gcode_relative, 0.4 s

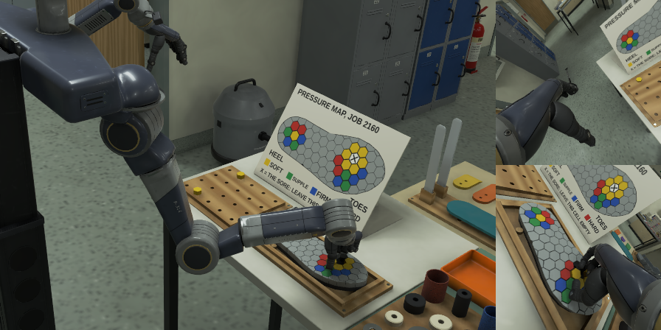R 488 -430 893, 3 2 -100, 86 50 4, 15, tips 17 26 107, 18 66 109, 7 45 63, -10 43 56, -22 42 51. L 473 250 1170, 0 0 -100, -100 0 0, 96, tips 15 12 123, 21 -106 124, 4 -106 125, -13 -107 122, -28 -104 102. Base. Camera -508 -1211 1846, 58 65 -49, 76 -64 6

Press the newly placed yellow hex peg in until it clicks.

T1 G91 G1 X-16.6 Y-10.5 Z-5.2 A-0.7 B1.5 C-0.1 S21.3
T1 M100 (thumb) 1.0 -2.5 -1.0
T1 M100 (index) -0.2 3.9 -0.9
T1 M100 (middle) -1.0 -1.4 10.5
T1 M100 (ring) 0.2 -0.6 4.6
T1 M100 (little) -0.5 -1.5 5.8
